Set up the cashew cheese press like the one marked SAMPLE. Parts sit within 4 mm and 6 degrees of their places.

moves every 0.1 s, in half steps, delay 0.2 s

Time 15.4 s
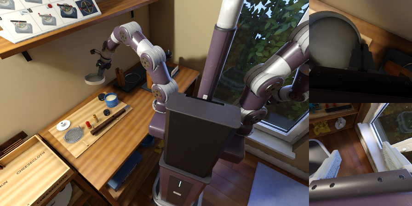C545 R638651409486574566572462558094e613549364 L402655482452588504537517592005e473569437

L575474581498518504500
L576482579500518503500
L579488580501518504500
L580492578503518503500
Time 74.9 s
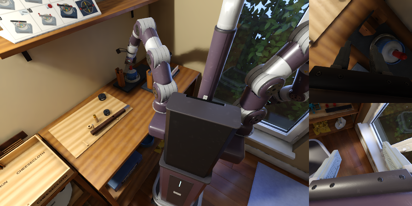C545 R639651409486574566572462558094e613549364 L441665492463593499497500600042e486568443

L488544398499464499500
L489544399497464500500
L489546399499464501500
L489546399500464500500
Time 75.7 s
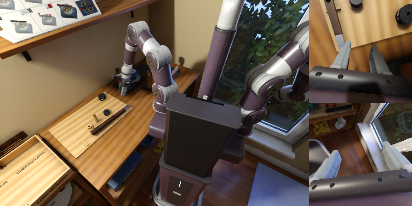C545 R639651409486574566572462558094e613549364 L436684449469593480446500584042e476571433

L493538415500468500500
L494528433499476501500
L495518457499484501500
L498508477
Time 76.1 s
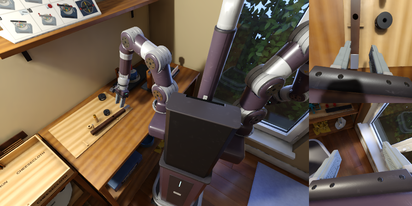C545 R638651409486574566572462558094e613549364 L434693430475593473428500569042e470576428

hold
hold
hold
hold
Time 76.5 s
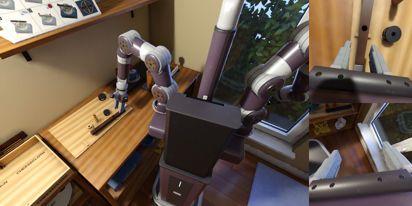C545 R639651409486574566572462558094e613549364 L433695426475593472425500566042e469577427

hold
L501500501
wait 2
L500498500
hold
L500502500500498500497
L496516498500496500500
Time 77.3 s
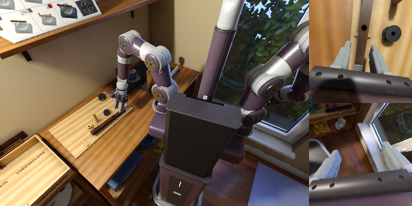C545 R639651409486574566572462558094e613549364 L433695426475593472425500566042e469577427

L493530498500494500500
L493536498
L494534497
L496528496
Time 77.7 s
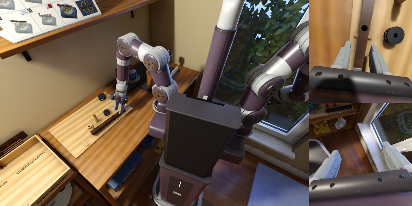C545 R639651409486574566572462558094e613549364 L432701426477593471423501563039e466582429

L499522496
L500512497
hold
hold
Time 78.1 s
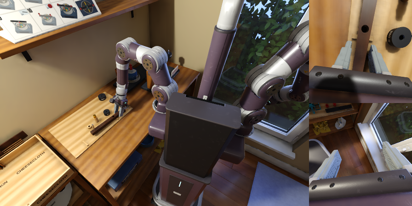C545 R638651409486574566572462558094e613549364 L431706425476593471423500563039e464587429

hold
L501498499501500499461
hold
hold
hold
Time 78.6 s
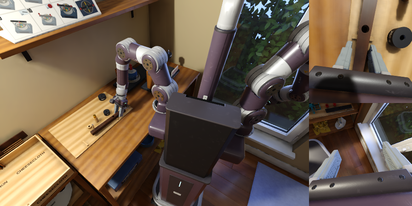C545 R639651409486574566572462558094e613549364 L431706425477593471423500563023e464587429

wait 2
L503474500
L503448500
L501428499
L503418500500502500500
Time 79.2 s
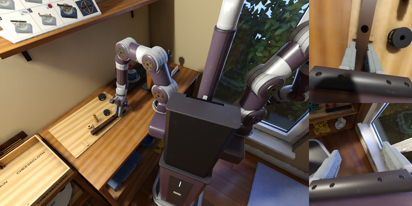C545 R638651409486574566572462558094e613549364 L432703425477593472423500563024e465582428

L505416509499512501500
L509416519497526503500
L515428527497538503500
L519442534497546503500
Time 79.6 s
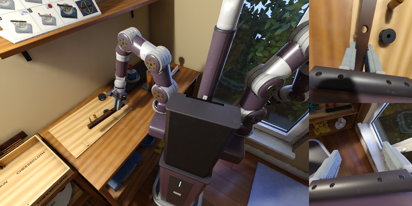C545 R638651409486574566572462558094e613549364 L432686427475593473427500568024e473568424

L519452537497548503500
L518454539497550506500
L515458539498550507500
L516458540497548508500
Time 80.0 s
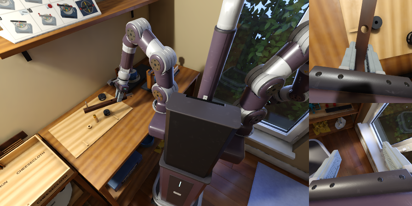C545 R639651409486574566572462558094e613549364 L436674434465592482454500589024e483561420

L515458541498548510500
L513460543500548511500
L513462543500548511500
L513464546501548510500
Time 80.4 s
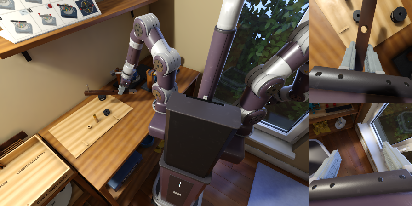C545 R639651409486574566572462558094e613549364 L439666443454589496490500600024e492556416

L512466547501548510500e520486483
Re506500500 L512466547504546510500e513484488
L512468550504548510500
L512470550504548507500
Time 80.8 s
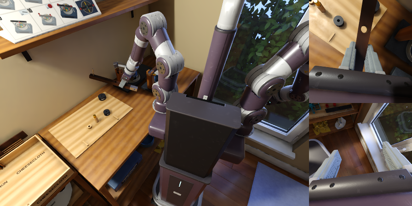C545 R639651409486574566572462558094e614549364 L441659453449585514527500596024e496553412

L510470551503548506500
L509472553504548504500
L509474553504548504500
L507476554503548503500
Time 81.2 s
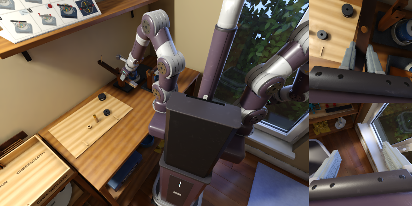C545 R639651409486574566572462558094e614549364 L444653464454582534560500580024e498552410

L507478557500548500500
L506480558499548499500
L504484560497548497500
L503486558494548497500
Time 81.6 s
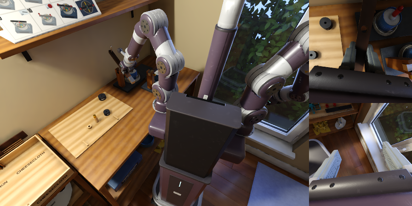C545 R639651409485574566572462558094e614549364 L446649476470582549585501552024e494551413

L500490558492548497500
L499492559490546498500
L497496561490546498500
L494500561489546500500
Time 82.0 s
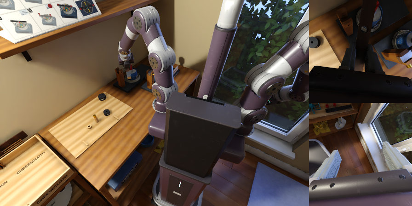C545 R639651409485574566572462558094e614549364 L446647489491586551599500517024e486553422

L490502562487546501500
L487506565489546503500
L484510570491546503500
L483514572491544503500
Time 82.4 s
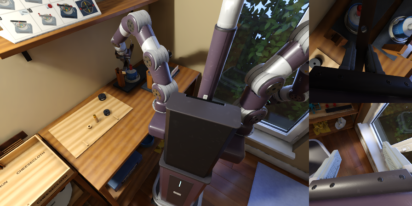C545 R639651409485574566572462558094e614549364 L445648503508591541598500481024e477562435

L480524572494544503500
L480532566497540503500
L486536541501524501500
L495534515
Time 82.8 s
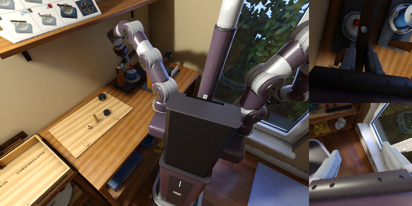C545 R638651409486574566572462558094e614549364 L440653518519594529586499448024e468581450

L500516500504500502500
hold
hold
hold
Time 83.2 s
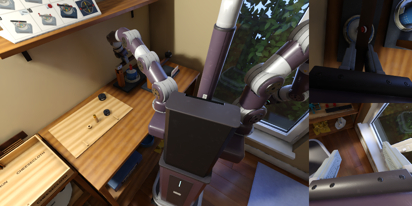C545 R639651409486574566572462558094e614549364 L439660522520594528582500442024e467585452

L501500501496500501500
L500504503494500503500
L500504503496500504500
L501500501496500504500
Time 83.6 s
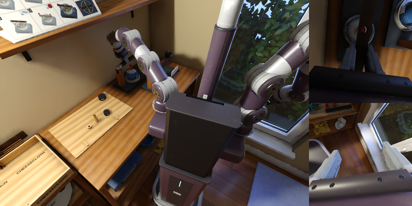C545 R638651409486574566572462558094e614549364 L439660522519595526582499443024e467587454

hold
L501496499
hold
hold
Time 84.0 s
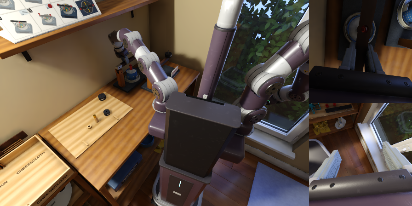C545 R639651409486574566572462558094e614549364 L439661523517596524582499442024e468588455

hold
hold
L502494496
L503492494
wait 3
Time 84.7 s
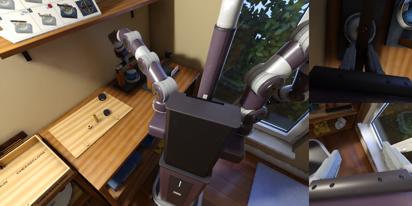C545 R638651409486574566572462558094e614549364 L439661523517596524582500443024e468588455

L501496499
L500498497499502501500
L500500497
L501502499
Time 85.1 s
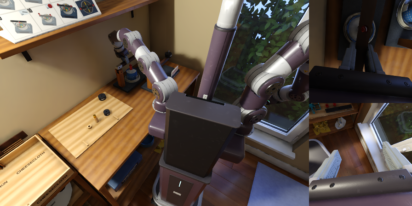C545 R638651409486574566572462558094e614549364 L439661523517596523581499442024e468588455

L501504499
L500504497
L502502496
L502504496
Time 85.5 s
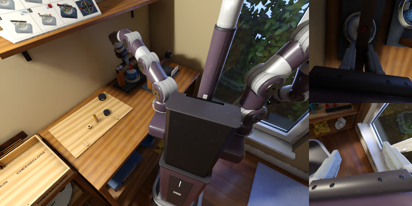C545 R638651409486574566572462558094e614549364 L439663523517596523581500442024e467589455

L501504499
L501506499
L502506496
L502506496
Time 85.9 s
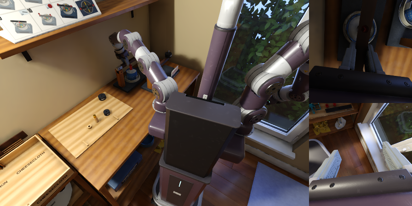C545 R639651409486574566572462558094e614549364 L439665523517596523581499442024e467590456

L500504497
L501506499
L501506499
L503506497
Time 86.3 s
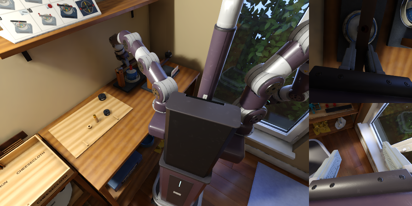C545 R638651409486574566572462558094e614549364 L439667523517596523581500442024e467591456

L502506496
L500506497
L500506497
L503504497
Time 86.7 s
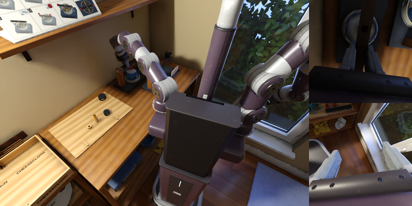C545 R638651409486574566572462558094e614549364 L439670523517596523581499442024e467592456

L500496497
L500494497
hold
hold
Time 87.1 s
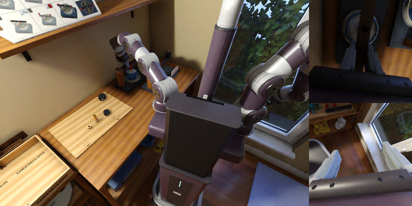C545 R638651409486574566572462558094e614549364 L439670523517596523581500442024e467592456

hold
hold
L503496497501500501516
hold
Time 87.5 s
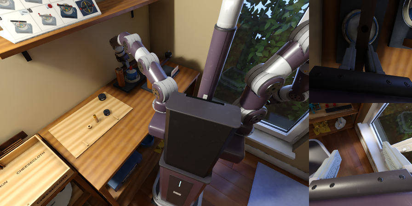C545 R638651409486574566572462558094e614549364 L439670523517596523581499442024e467592456

hold
hold
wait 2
L499472496
L496446490500498500500
